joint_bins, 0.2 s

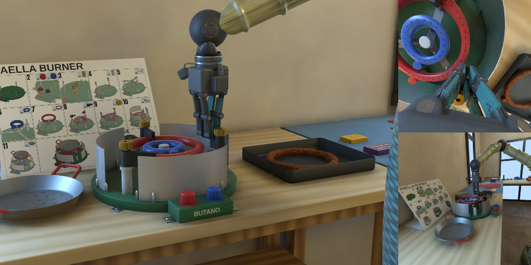R joints 129 18 52 99 126 66 59, 725 16 112, 0 -1 -100, 3 -100 1, 9. Torso joints 535. Base. Camera -291 748 406, 80 -55 -24, -57 -82 0

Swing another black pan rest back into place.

126 128 130 127 127 130 118 0 128 128 128 128
